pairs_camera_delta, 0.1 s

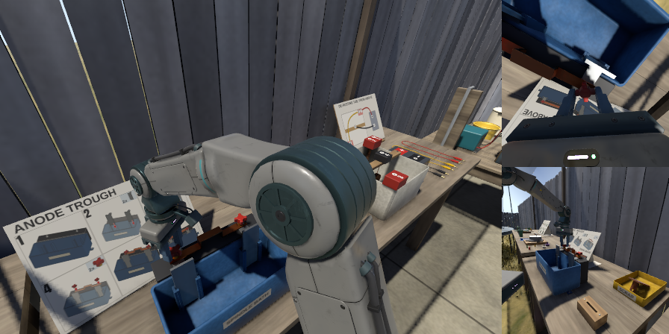R -196 208 592, 0 85 53, -34 50 -80, 37. Base. Camera 656, 0 -85 -53

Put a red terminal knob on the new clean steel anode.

position x=+2 y=-4 z=-2 rotation rx=-0.5 ry=+0.8 rz=+0.0 grip=-10 | base forward=+0 left=+0 turn_left=+0.0
